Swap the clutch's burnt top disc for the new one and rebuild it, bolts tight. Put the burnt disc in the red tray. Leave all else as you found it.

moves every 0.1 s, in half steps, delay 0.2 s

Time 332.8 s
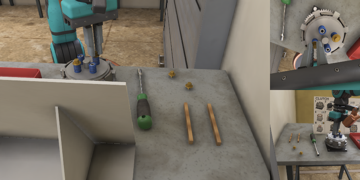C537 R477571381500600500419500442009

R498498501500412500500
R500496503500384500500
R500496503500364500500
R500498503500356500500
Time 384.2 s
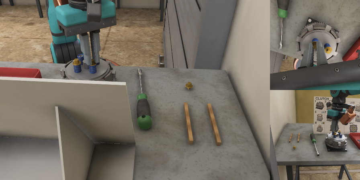C537 R476571372500600500417500445009

hold
hold
R498500501500488500500
R497498503500466500500
R497498503500432500500
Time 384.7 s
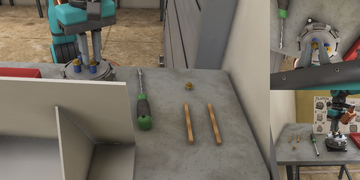C537 R476571372500600500417500445017

R498498501500398500500
R500498503500372500500
R500498503500358500500
R500498503499352498500
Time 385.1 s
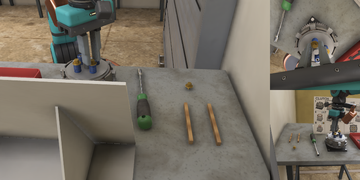C537 R476571372500600500437500423017

R498498501499350498500
R498498501500350500500
R498498501500350500500
R498498501500350500500
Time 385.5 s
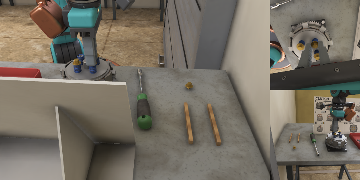C537 R476571372500600500510500400017

R498496501499350498500
R498496501499350498500
R498496501499350498500
R498498501498350501500
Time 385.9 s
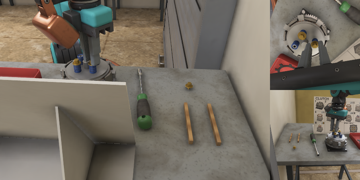C537 R476571372500600501579500439017

R498498501498350501500
R500498503500350500500
R500498503500350500500
R500498503500350500500
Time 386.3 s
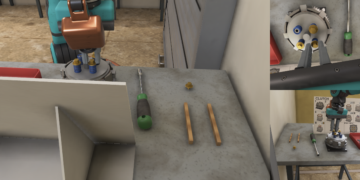C537 R476571371500600500600500506017

R498498501500350500500
R497498503500350500500
R497498503502350499500
R498498501502350499500
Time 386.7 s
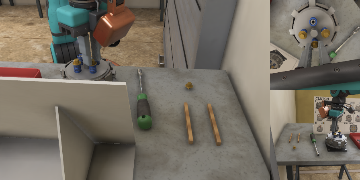C537 R476571372500600500555500583017

R498498501500350500500
R498498501500350500500
R498496501500348500500
R498496501500368500500
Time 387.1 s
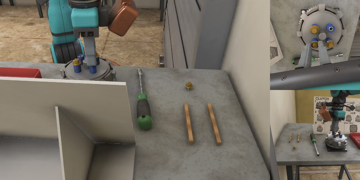C537 R476571372500600500477500597017

R498498501500400500500
R500498503500438500500
R500498503500468500500
R500498503500486500500
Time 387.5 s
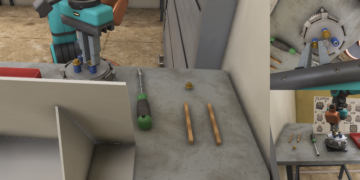C537 R476571372500600500421500562017

R498498501
R498498501500498500483
hold
hold
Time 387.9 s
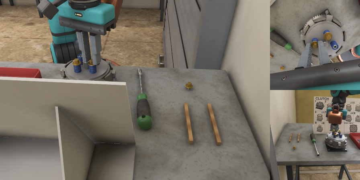C537 R476571372500600500411500545017

hold
R498496501500512500500
R498496501500536500500
R498496501500568500500
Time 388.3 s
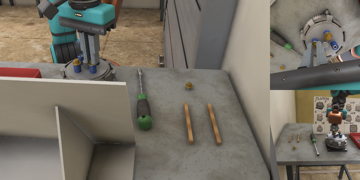C537 R476571372500600500410500544009

R498496501500600500500
R498498501500624500500
R498498501500638500500
R498498501500644500500
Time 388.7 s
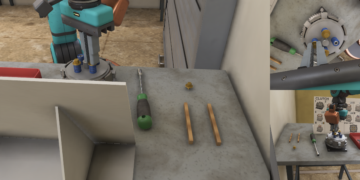C537 R476571372500600500427500568009

R498498501500646500500
R498498501499646498500
R498498501499646498500
R498498501500648500500
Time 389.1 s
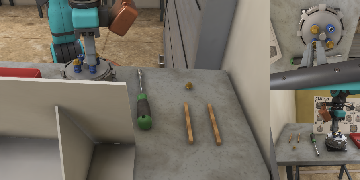C537 R476571372500600500485500599009

R498498501500648500500
R498498501500648500500
R498498501498646501500
R498498501498646501500
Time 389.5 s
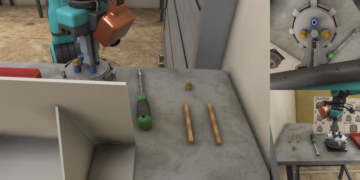C537 R476571372500600501560499580009

R498498501498646501500
R498498501500646500500
R498498501500648500500
R498498501500648500500
